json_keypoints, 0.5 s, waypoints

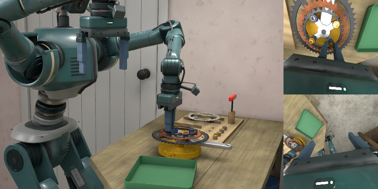R 436 -400 1205, 0 1 -100, -39 -92 0, 110. L 449 20 949, 0 0 -100, 0 -100 0, 19. Base. Camera 945 -1261 1339, -42 89 -20, 90 43 1
{"right": {"points": [436.5, -400.6, 1325.4, 461.1, -339.9, 1205.7, 410.8, -459.8, 1205.1]}, "left": {"points": [449.7, 19.8, 1068.5, 449.3, 0.3, 948.5, 449.4, 39.4, 948.6]}, "base": [0.0, 0.0, 0.000]}

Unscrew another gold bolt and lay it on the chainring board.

{"right": {"points": [436.3, -400.0, 1325.5, 460.9, -339.2, 1205.8, 410.6, -459.1, 1205.3]}, "left": {"points": [449.3, 19.3, 1069.6, 432.0, 10.5, 949.6, 466.5, 28.8, 949.6]}}
